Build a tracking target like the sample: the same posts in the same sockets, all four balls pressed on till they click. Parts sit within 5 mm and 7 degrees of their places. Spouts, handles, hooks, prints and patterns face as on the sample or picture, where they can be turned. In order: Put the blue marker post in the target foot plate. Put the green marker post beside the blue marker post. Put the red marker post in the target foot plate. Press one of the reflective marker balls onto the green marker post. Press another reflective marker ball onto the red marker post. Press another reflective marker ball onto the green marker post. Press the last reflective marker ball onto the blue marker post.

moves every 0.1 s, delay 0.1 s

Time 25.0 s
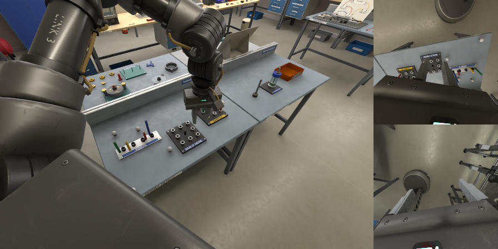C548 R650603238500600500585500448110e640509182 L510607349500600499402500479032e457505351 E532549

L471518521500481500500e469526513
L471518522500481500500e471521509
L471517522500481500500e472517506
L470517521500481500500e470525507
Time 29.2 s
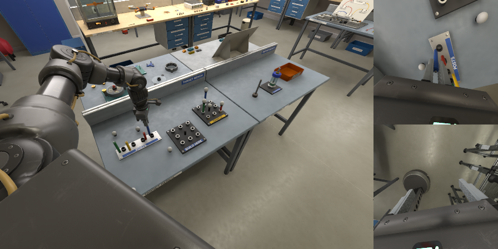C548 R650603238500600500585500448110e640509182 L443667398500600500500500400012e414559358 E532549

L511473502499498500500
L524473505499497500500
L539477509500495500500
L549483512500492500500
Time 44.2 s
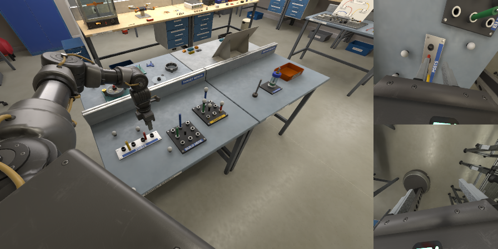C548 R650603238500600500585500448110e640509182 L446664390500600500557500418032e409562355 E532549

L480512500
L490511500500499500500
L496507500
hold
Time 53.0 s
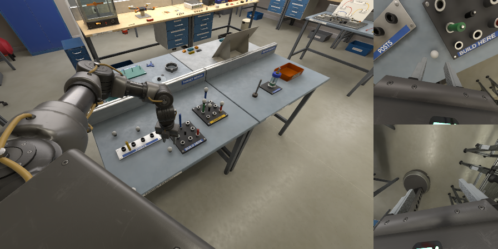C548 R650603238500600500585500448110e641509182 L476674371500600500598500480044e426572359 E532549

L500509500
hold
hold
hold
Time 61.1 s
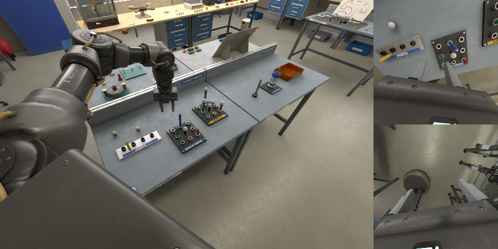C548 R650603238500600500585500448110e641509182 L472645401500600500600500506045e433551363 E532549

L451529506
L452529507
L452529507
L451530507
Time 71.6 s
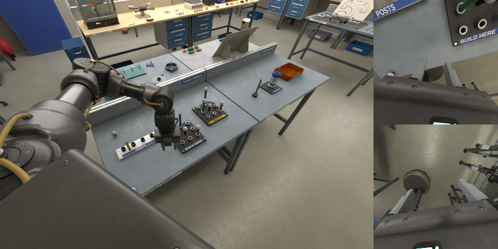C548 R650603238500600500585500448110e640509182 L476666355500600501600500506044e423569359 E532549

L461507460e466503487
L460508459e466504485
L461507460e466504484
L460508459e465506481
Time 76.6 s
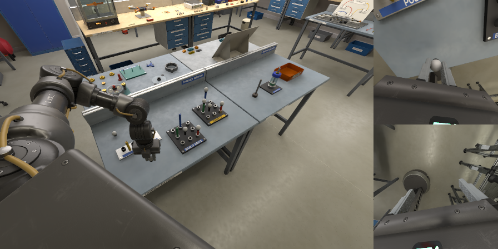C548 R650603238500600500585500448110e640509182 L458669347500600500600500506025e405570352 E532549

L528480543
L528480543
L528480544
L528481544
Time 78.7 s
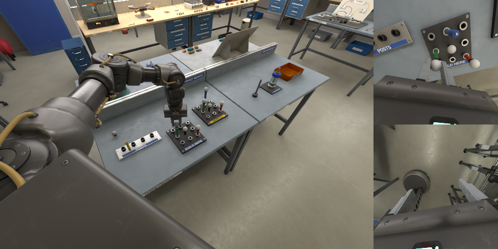C548 R650603238500600500585500448110e640509182 L486662391500600500600500506025e440566362 E532549

L500506499
L500504499
hold
hold
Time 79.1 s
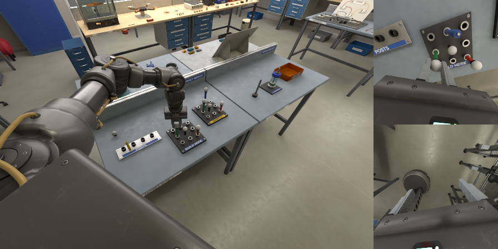C548 R650603238500600500585500448110e640509183 L486664391500600501600500506025e440568363 E532549

L499501500
L499499499e500495501
hold
hold
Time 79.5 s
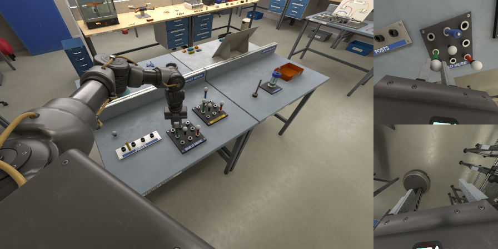C548 R650603238500600500585500448110e640509182 L486664391500600500600500506025e440567362 E532549

hold
hold
L500499500
L500499500500500500510
hold
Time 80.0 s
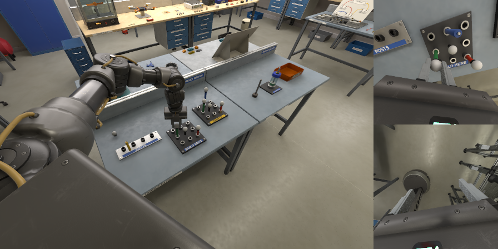C548 R650603238500600500585500448110e640509182 L486664391500600500600500506025e440566362 E532549

hold
hold
L500495500
L500486500
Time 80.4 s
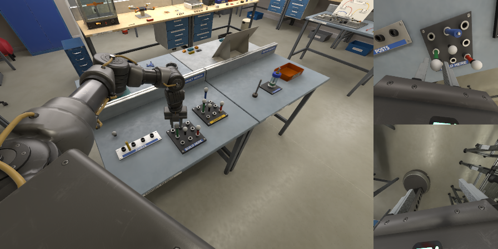C548 R650603238500600500585500448110e640509182 L486664391500600500600500506035e440566362 E532549

L496476500
L489470501
L476474502500500500509
L460485503
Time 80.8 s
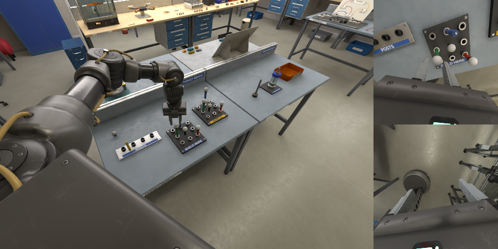C548 R650603238500600500585500448110e640509182 L484656391500600500600500506035e436562363 E532549

L448498504
L444506505
L444511504
L446513504
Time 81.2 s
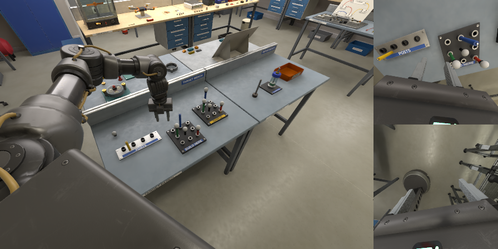C548 R650603238500600500585500448110e640509182 L465653393500600500600500506044e421559360 E532549

L447514504
L446514504
L445515505
L446515505
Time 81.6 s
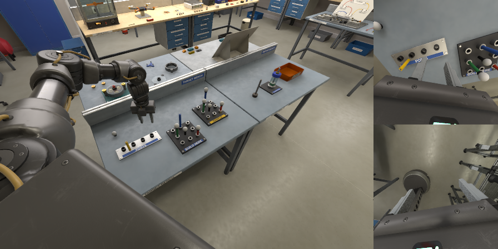C548 R650603238500600500585500448110e640509182 L443658394500600500600500506044e407561355 E532549

L445516504
L446515504e482502490
L447515504e486502492
L447515505
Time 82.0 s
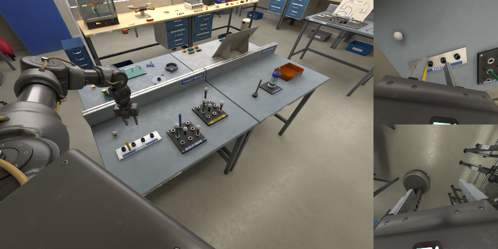C548 R650603238500600500585500448110e641509182 L421665396500600500600500506044e398563350 E532549

L448517505
L448518504
L456518504500500500500
L465518503
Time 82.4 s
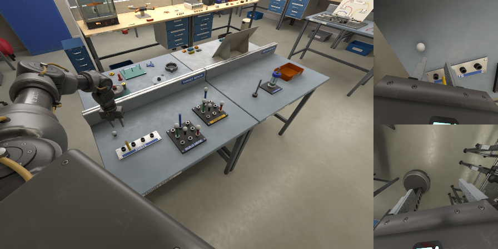C548 R650603238500600500585500448110e640509182 L400671398500600500600500506044e395566347 E532549

L477516502
L488512501
L495508500
L499504500
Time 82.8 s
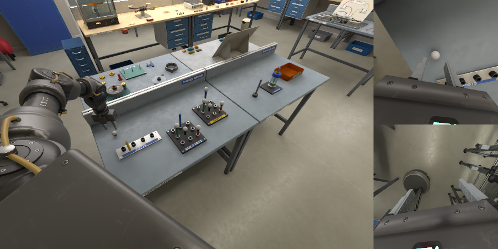C548 R650603238500600500585500448110e640509182 L389678398500600500600500506044e398571348 E532549

hold
hold
hold
L500508500
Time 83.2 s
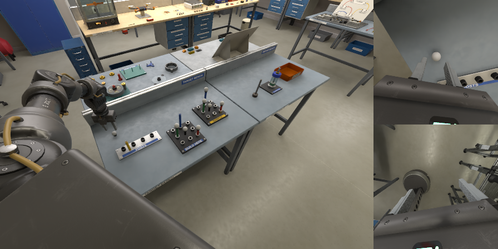C548 R650603238500600500585500448110e640509182 L389679399500600500600500506044e398572348 E532549

L501516500
L501524500
L501526501
L500523500
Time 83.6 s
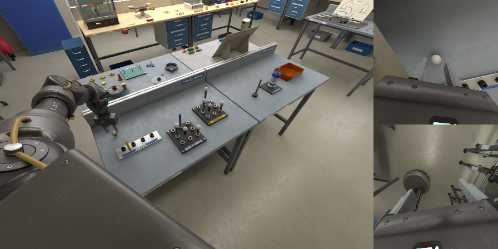C548 R650603238500600500585500448110e640509182 L389686399500600500600500506044e402577348 E532549

L500516500
hold
L500502500
hold
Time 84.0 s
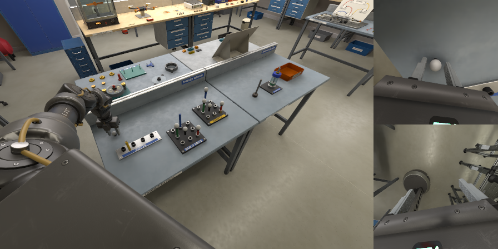C548 R650603238500600500585500448110e640509182 L389691399500600500600500506044e407585348 E532549

L500500500500500500460
L500500500500500500460
L500500500500500500460
L500500500500500500466
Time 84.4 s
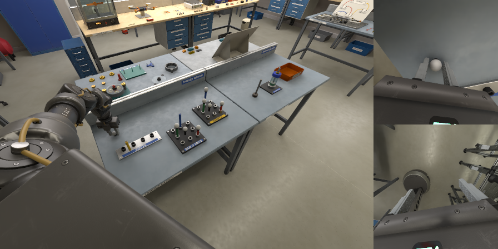C548 R650603238500600500585500448110e640509182 L389691399500600500600500506028e407585348 E532549

hold
hold
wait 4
L504490500
L511480501
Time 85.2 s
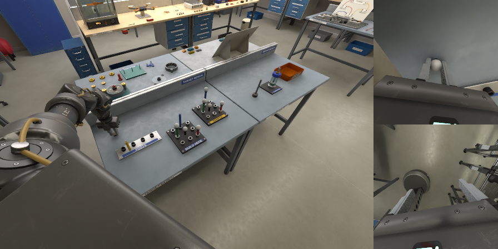C548 R650603238500600500585500448110e640509182 L389691399500600500600500506025e407585348 E532549

L525471503
L540469504
L550469505
L556472505
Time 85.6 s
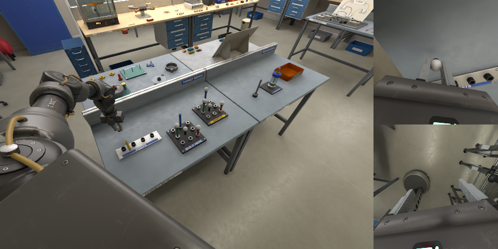C548 R650603238500600500585500448110e641509182 L401680400500600500600500506025e402574350 E532549

L556474505
L556475505
L556475506
L555477505e525487513
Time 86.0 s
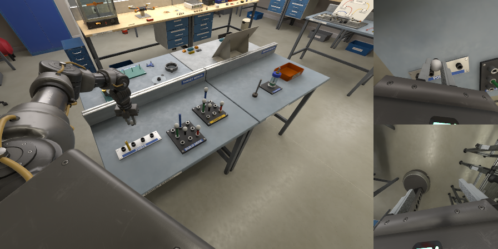C548 R650603238500600500585500448110e640509182 L424669402500600500600500506025e405567353 E532549

L555477505
L557476505
L557476506
L556476506
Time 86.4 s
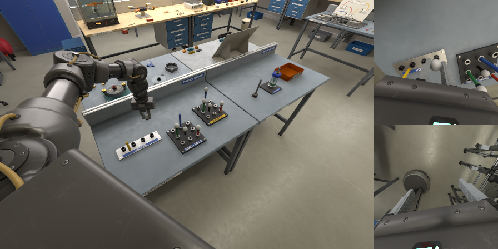C548 R650603238500600500585500448110e640509182 L446660405500600500600500506025e416563358 E532549

L556476506
L556477505
L557477505
L555480505e550486505
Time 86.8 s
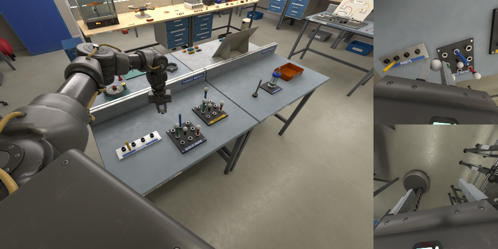C548 R650603238500600500585500448110e640509182 L469650407500600500600500506025e432559362 E532549

L549486505e548488502
L538492504
L525500502
L512505501
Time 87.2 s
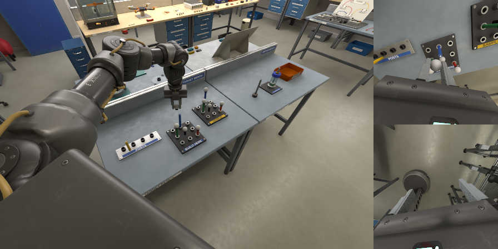C548 R650604238500600500585500448110e640509182 L487645409500600500600500506025e450555364 E532549

L503505501
hold
L500500500
hold
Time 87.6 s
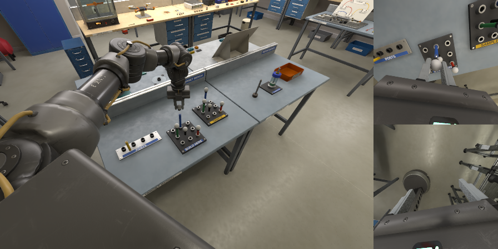C548 R650603238500600500585500448110e641509182 L489647409500600500600500506025e455557363 E532549

hold
hold
hold
hold
hold
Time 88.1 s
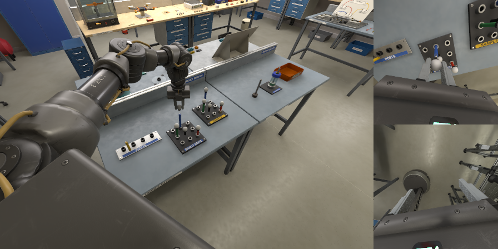C548 R650603238500600500585500448110e640509182 L489647409500600500600500506025e455557363 E532549

L500509501
L500518501
L500521500
L500517501
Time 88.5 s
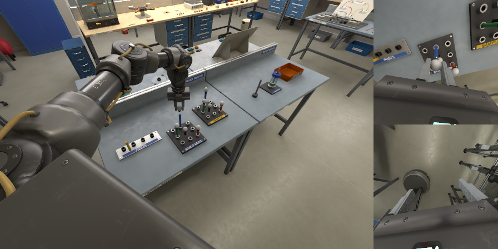C548 R650603238500600500585500448110e640509182 L489650409500600500600500506025e456559363 E532549

L500514501
L500511500
L500506499
hold
